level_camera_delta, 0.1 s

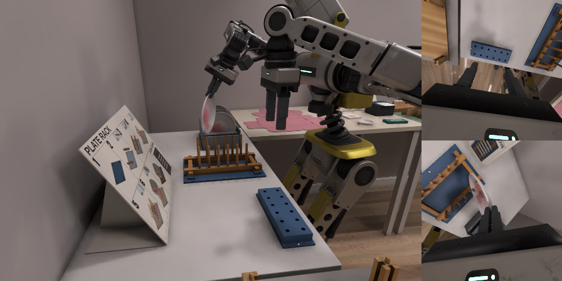R -8 165 934, -47 86 17, -82 -50 28, 3. L 147 164 561, -1 100 0, -10 0 99, 61. Base. Camera 447, -1 35 94, 100 3 0

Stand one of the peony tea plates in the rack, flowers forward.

R492499470499473501497 L500500500 B500500500
